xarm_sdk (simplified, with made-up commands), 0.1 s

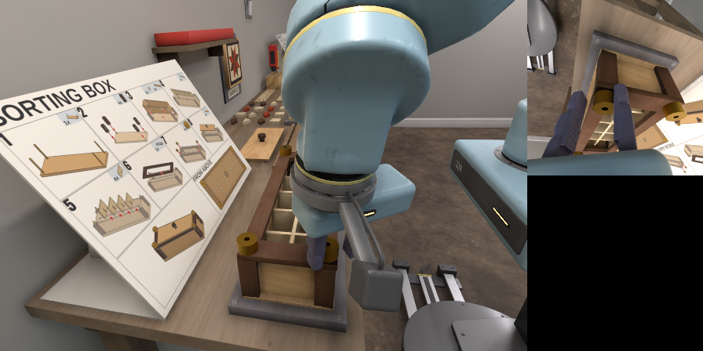R 451 340 83, 8 -14 -99, 85 53 0, 32. Base. Camera 443 574 297, 23 -86 -46, -97 -22 -7
arm.set_servo_cartesian([451.1, 340.3, 82.6, -179.9, 9.3, 122.0])
arm.set_gripper_position(380)
base.move(0.0, 0.0, 0.0)

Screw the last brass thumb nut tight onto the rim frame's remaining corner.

arm.set_servo_cartesian([445.0, 344.7, 83.6, -180.0, 7.2, 151.0])
base.move(0.0, -0.1, 0.0)
